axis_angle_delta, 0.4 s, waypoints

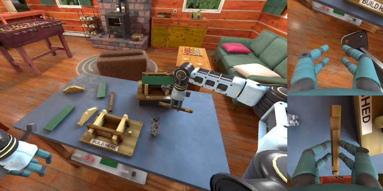R 464 -367 95, 0 -1 -100, 73 -68 0, 16, tips 19 -16 130, 19 17 131, -19 16 131, -19 -16 131. L 381 243 140, 0 0 -100, -37 -93 0, 31, tips 18 24 131, 19 -23 131, -19 -24 131, -19 24 131. Base. Head -23 42. Camera 131 -33 572, 68 -29 -67, -39 -92 0

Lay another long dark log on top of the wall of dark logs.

right position: 4.5 16.8 2.7; rotation: 0.09 0.01 1.00 2.0; gripper: 0.1; thumb: 0.0 0.9 -0.3; index: 0.0 -1.5 -0.6; middle: 0.0 -1.5 -0.6; ring: 0.0 1.5 -0.6
left position: 0.0 0.0 0.0; rotation: -0.99 0.00 0.14 0.1; gripper: 3.1; thumb: 0.0 0.0 0.0; index: 0.0 0.0 0.0; middle: 0.0 0.0 0.0; ring: 0.0 0.1 0.0
base: 0.0 0.0 0.0
